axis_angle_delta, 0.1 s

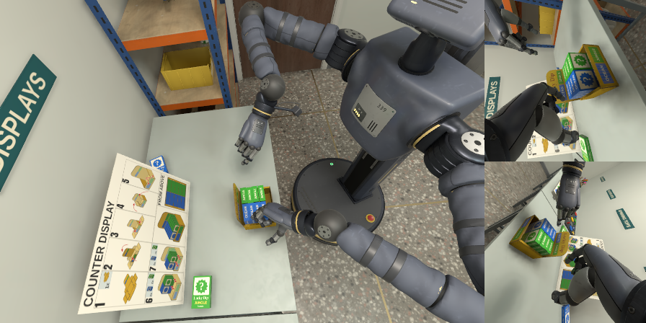R 497 -86 181, 46 -17 -87, 48 87 8, 44, tips 15 7 124, 15 87 125, 6 44 74, -10 40 66, -21 39 59. L 549 150 124, 71 8 -70, -12 99 -1, 48, tips 15 -4 124, 15 -90 126, 6 -43 74, -10 -40 66, -21 -39 60. Base. Camera 595 310 829, -10 -49 -87, -92 37 -11

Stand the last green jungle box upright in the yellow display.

right position: 0.0 0.0 0.0; gripper: 4.3; thumb: 0.0 0.0 0.0; index: 0.0 0.0 0.0; middle: 0.0 0.0 -0.1; ring: 0.0 0.1 0.0; little: 0.0 0.0 0.0
left position: 2.9 1.6 -0.1; rotation: -0.06 0.35 0.94 9.1; gripper: 4.8; thumb: 0.0 0.0 0.0; index: 0.0 0.0 0.0; middle: 0.0 0.0 0.0; ring: 0.0 0.0 -0.1; little: 0.0 0.0 0.0
base: 0.0 0.0 0.0
